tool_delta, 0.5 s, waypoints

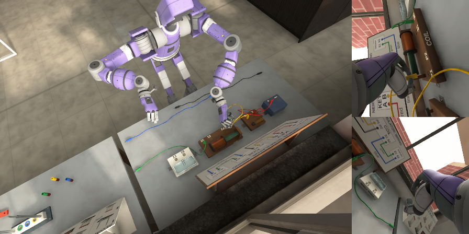R -237 916 447, -13 77 -63, 55 -47 -69, 13, tips 17 27 107, 17 67 108, 6 43 74, -10 40 66. L 223 1075 479, 76 50 -41, 45 4 89, 2, tips 19 -34 106, 19 -57 108, 6 -45 62, -10 -43 56. Base. Camera 1158, -10 88 45, 99 12 0

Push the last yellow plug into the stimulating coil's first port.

R500500500500500500501t500499500i500499500m500500499r500500499 L510501506498497503498t500496498i501505498m500500501r500501501 B500500500
